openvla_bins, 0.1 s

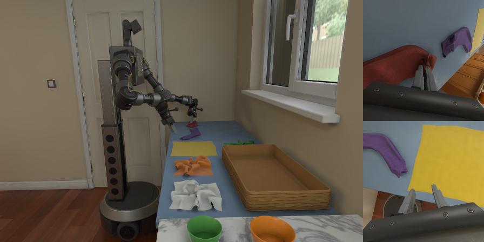R -50 70 1506, 42 83 36, 39 19 -90, 42. L 92 14 2019, -10 90 -42, -41 -42 -81, 5. Base. Camera 1299, -2 -97 -22

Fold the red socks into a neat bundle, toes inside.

128 128 128 128 128 128 96 128 128 130 128 128 128 0 128 128 128
